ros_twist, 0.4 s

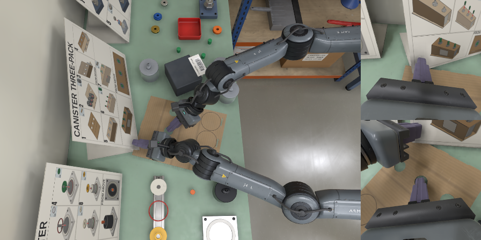R 764 45 18, 54 41 -74, 61 -79 0, 0. L 879 122 41, 87 -13 -47, -15 -99 0, 0. Base. Camera 722 327 954, 1 -32 -95, -99 -10 3

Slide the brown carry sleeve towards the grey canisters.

right_twist: {linear: {x: -0.005, y: -0.009, z: -0.012}, angular: {x: 0.00, y: 0.00, z: 0.00}}
right_gripper: {position: 0.000}
left_twist: {linear: {x: 0.002, y: 0.008, z: -0.004}, angular: {x: 0.00, y: 0.00, z: 0.00}}
left_gripper: {position: 0.000}
cmd_vel: {linear: {x: 0.000, y: 0.000}, angular: {z: 0.000}}
